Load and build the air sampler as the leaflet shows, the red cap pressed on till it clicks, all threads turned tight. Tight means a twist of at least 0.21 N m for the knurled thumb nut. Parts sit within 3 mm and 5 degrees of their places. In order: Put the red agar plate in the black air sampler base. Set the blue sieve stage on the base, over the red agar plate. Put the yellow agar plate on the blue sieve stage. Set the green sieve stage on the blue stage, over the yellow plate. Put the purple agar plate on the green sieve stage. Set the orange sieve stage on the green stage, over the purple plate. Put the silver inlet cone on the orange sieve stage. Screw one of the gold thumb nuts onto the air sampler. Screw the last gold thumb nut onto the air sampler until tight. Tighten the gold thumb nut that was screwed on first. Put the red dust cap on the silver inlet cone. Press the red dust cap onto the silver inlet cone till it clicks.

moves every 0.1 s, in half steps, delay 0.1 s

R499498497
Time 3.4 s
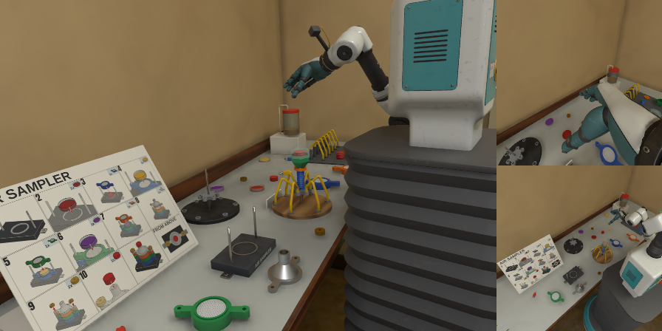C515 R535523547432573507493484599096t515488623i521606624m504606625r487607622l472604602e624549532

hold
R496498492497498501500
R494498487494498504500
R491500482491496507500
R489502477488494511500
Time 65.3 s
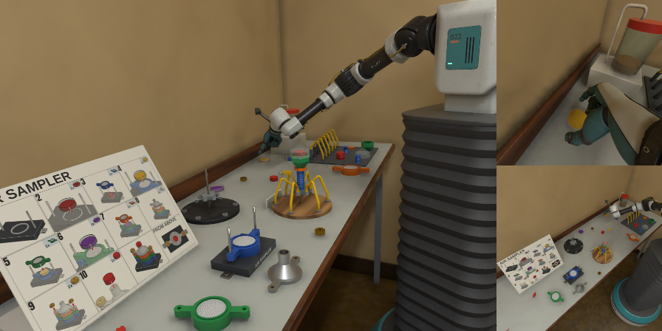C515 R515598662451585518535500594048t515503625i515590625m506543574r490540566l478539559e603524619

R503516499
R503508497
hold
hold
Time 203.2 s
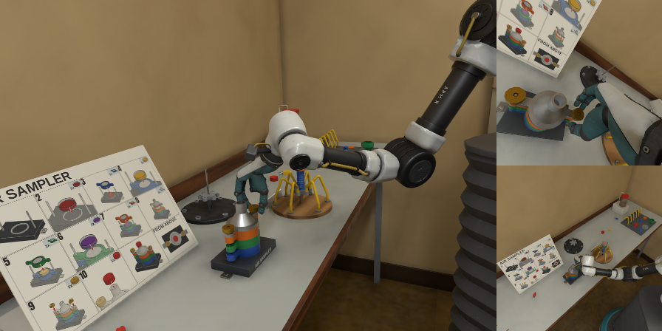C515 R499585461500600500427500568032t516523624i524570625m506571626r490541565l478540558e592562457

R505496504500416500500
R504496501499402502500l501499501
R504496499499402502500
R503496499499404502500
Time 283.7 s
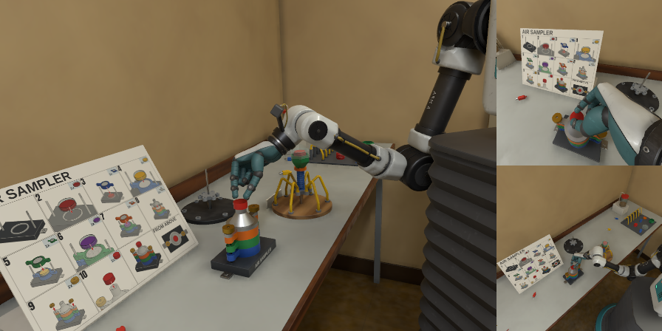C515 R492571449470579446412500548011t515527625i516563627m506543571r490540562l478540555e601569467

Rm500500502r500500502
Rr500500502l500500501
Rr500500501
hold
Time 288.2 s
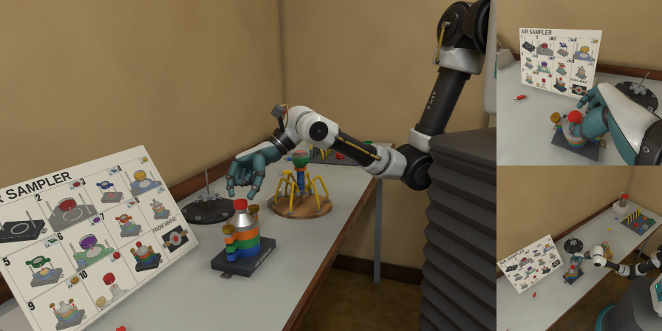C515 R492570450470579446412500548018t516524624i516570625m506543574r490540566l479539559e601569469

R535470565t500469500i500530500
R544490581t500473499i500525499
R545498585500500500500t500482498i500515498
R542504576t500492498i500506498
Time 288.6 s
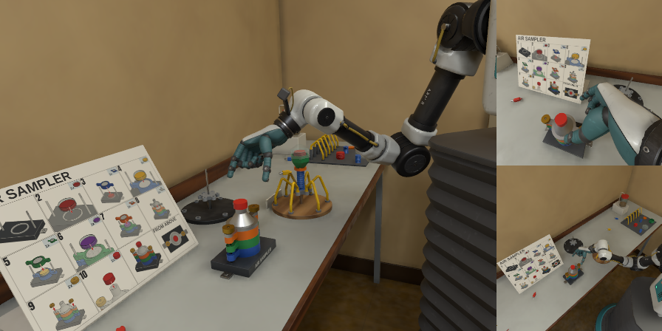C515 R498563462470579446412500548061t515496625i515600626m506543575r490540566l478539560e605564490

R537502566
R529502550
R520500534
R509500516
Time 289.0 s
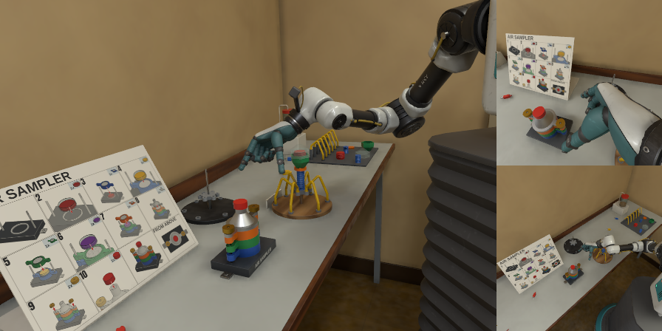C515 R506564476470579446412500548070t515488623i515603625m506543575r490540566l478539560e615543521

hold
R499498497
hold
hold
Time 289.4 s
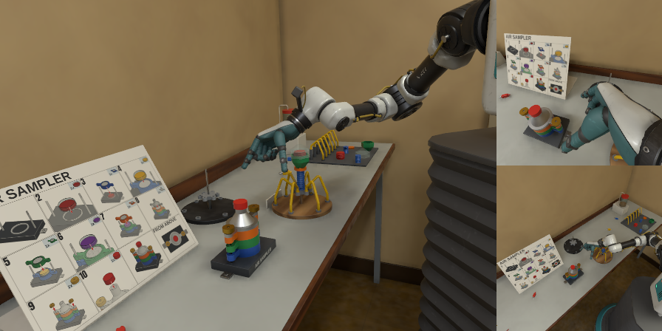C515 R507565478470579446412500548070t515488623i515603625m506543575r490540566l478539560e616535528

hold
hold
R499500497
R497500497
hold
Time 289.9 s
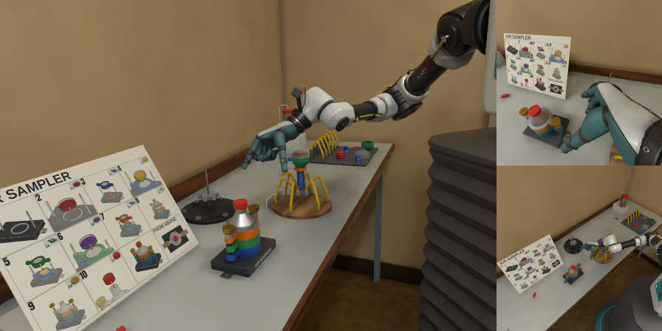C515 R507565478470579446412500548070t515488623i515603625m506543575r490540566l478539560e616535528

hold
hold
hold
hold
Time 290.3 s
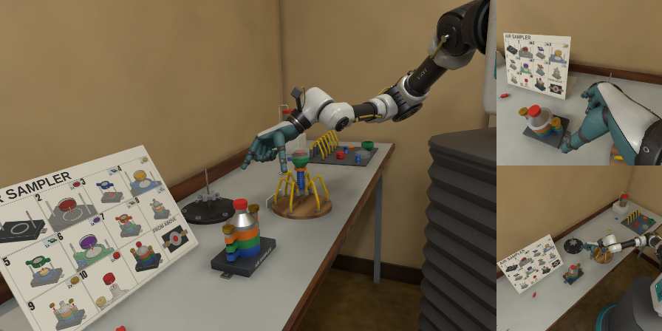C515 R507565478470579446412500548070t515488623i515603625m506543575r490540566l478539560e616536527

hold
hold
hold
hold
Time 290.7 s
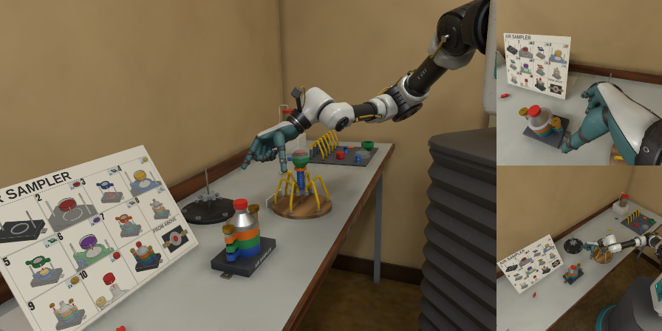C515 R507565478470579446412500548070t515488623i515603625m506543575r490540566l478539560e616536527

done
